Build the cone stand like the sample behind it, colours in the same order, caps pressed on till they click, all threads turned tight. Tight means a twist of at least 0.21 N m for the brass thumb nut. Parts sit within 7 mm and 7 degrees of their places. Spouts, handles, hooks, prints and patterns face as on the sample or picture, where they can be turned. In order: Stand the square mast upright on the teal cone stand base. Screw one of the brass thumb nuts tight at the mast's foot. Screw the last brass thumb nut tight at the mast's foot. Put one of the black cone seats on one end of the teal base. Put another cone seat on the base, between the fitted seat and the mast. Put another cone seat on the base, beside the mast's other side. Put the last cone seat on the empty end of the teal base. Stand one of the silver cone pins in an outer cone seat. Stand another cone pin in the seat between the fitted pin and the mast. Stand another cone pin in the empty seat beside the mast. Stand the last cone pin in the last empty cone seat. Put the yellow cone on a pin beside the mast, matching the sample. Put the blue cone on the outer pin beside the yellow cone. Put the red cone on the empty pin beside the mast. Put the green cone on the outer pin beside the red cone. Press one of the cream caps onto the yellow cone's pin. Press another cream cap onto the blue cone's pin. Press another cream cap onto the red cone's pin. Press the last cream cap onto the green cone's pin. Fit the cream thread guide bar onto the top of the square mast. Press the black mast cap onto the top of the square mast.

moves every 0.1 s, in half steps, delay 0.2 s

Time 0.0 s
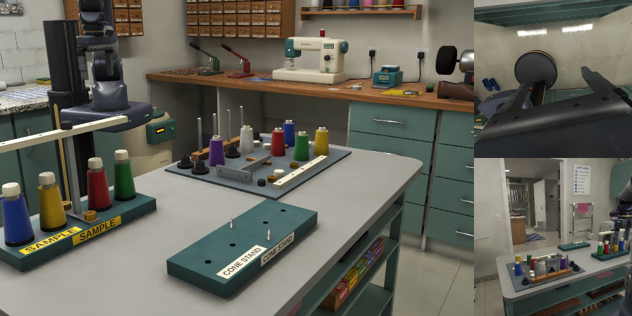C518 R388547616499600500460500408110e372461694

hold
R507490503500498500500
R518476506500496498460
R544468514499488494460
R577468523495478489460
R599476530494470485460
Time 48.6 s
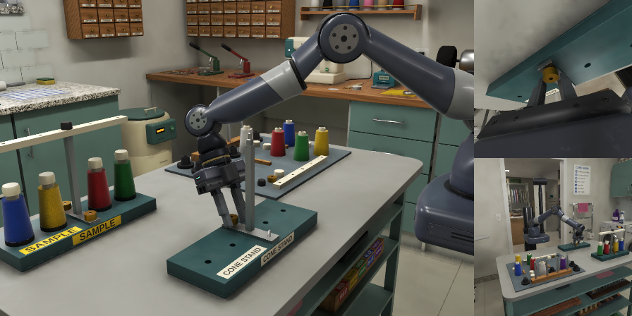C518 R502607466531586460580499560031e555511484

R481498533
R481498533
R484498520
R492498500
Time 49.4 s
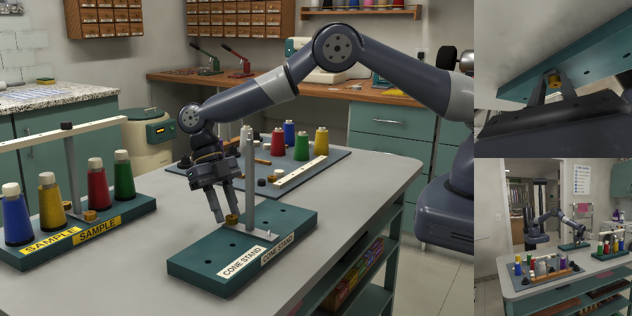C518 R498606471531586460580499560031e553515487

R521498485
R515498501
R498498519
R484498528
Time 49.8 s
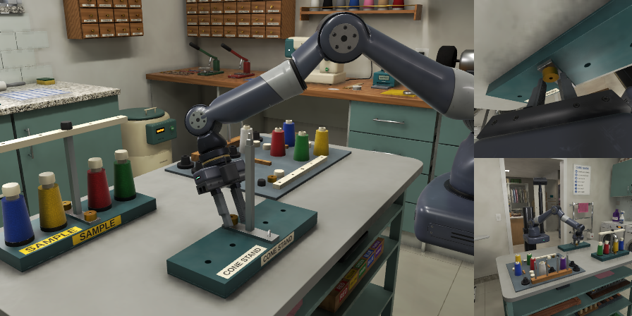C518 R502607466531586460580499560031e555511484

R479498536
R481498533
R486498518
R492498500
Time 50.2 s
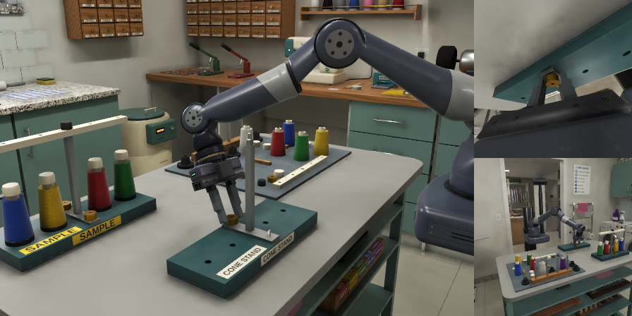C518 R499607472531586460580499560031e554513486

R506498482
R518498473
R526498469
R524498470
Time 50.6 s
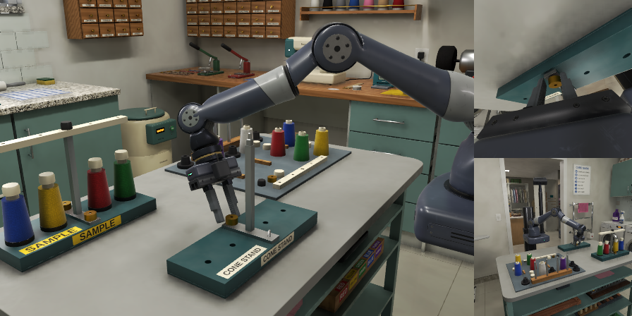C518 R498607471531586460580498560031e553516487

R519498485
R513498501
R500498518
R486498528
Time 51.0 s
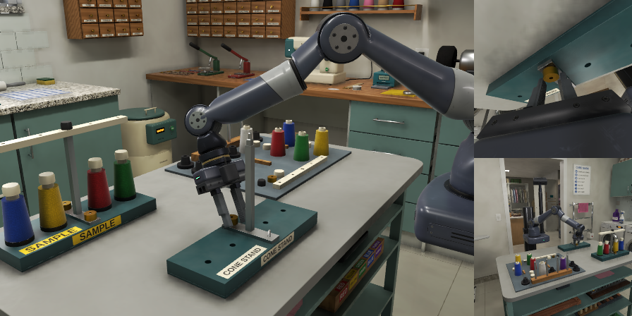C518 R502607466531586460580499560031e555510484

R479498534
R481498533
R486498518
R492498500
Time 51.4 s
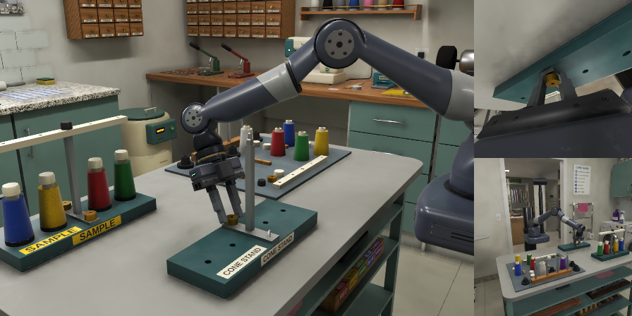C518 R498607471531586460580499560031e554514486

R506498482
R518498473
R524498470
R524498470
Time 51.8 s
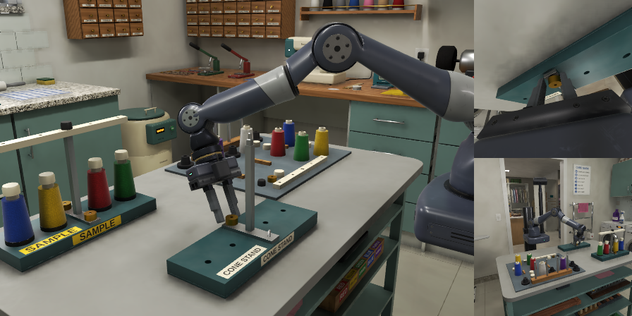C518 R498607471531586460580499560031e553516487

R521498483
R515498501
R498498519
R486498528
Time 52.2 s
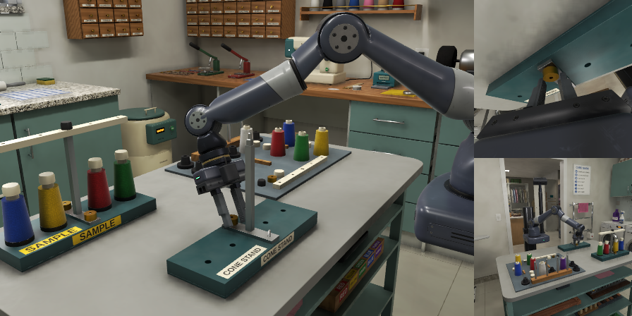C518 R502607466531586460580499560031e555511484

R481498533
R481498533
R484498520
R490498500
